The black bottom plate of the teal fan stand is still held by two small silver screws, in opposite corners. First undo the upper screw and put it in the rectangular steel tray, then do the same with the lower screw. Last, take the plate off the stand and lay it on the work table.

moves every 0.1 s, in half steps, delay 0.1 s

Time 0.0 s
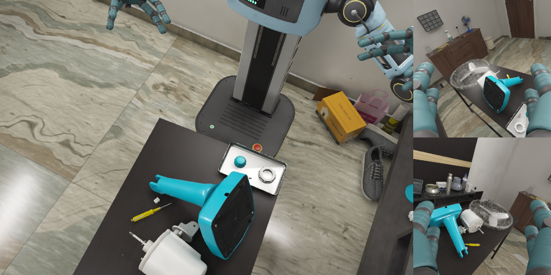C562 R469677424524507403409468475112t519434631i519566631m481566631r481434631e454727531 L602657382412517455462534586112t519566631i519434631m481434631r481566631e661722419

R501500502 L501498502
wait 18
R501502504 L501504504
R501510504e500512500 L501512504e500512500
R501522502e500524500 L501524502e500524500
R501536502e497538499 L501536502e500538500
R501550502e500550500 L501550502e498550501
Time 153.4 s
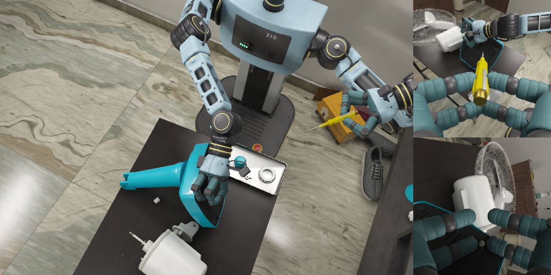C562 R513745332478547415456417466009t519487608i519512609m481512608r481488608e500716452 L592703373414547480475494597006t519510607i519488607m481495608r481505608e657747407

Rm500499500r500501500 Li498519483
Li498519483
Li498519483
Rt500501500 Li498519483
Rt500500501 Li498519483
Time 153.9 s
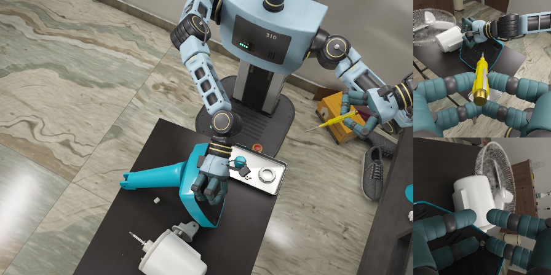C562 R513745332478547415456417466009t519487608i519512608m481512608r481488608e500716452 L592703373414547480475494597006t519510607i519488607m481495608r481505608e657747407

Rt500500501i500499500m500499500r500501500 Li498519483
Li498519483
Ri500500501m500501500r500499500 Li498519483
Rt500501500i500499500m500499500r500501500 Li498519483
Li498519483
Rt500501499 Li498519483
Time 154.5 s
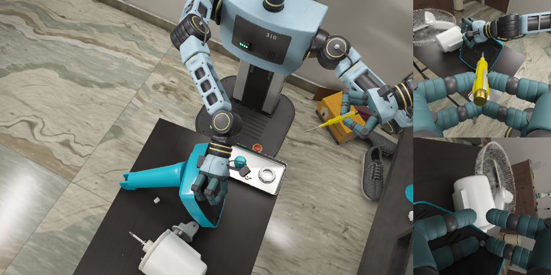C562 R513745332478547415456417466008t519487609i519512609m481511608r481489608e500716452 L592703373414547480475494597006t519510607i519488607m481495608r481505608e657747407

Li498519483
Rt500501501m500500501r500500501 Li498519483
Rt500501501i500500501 Li498519483
Li498519483
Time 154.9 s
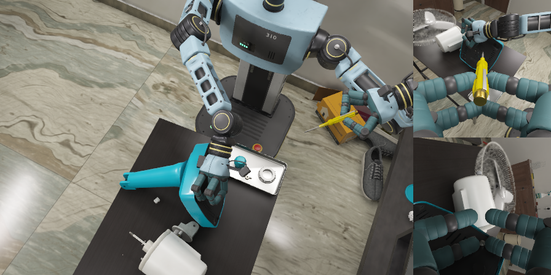C562 R513745332478547415456417466006t519488609i519511609m481511609r481489609e500716452 L592703373414547480475494597006t519510607i519488607m481495608r481505608e657747407

Li498519483
Li498519483
R501498504 Li498519483
Li498519483
R503498503 Li498519483
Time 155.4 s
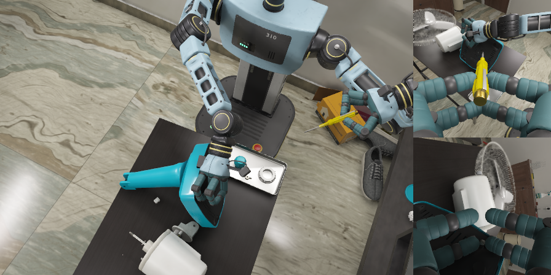C562 R513745332478547415456417466006t519489609i519511610m481511610r481489609e500716452 L592703373414547480475494597006t519510607i519488607m481495608r481505608e657747407

R503498503 Li498519483
Li498519483
Li498519483
Li498519483
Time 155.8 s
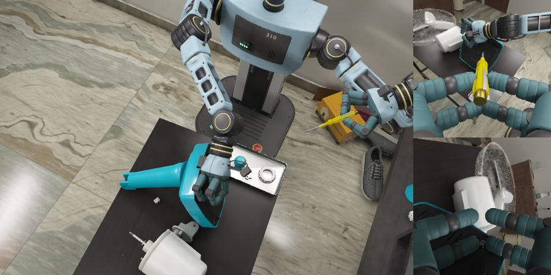C562 R513745332478547415456417466006t519489609i519511610m481511610r481489609e500716452 L592703373414547480475494597006t519510607i519488607m481495608r481505608e657747407

Li498519483
Rm500500499 Li498519483
Rt500499500i500501500r500499500 Li498519483
Rt500497500i500503500m500503499r500497500 Li498519483
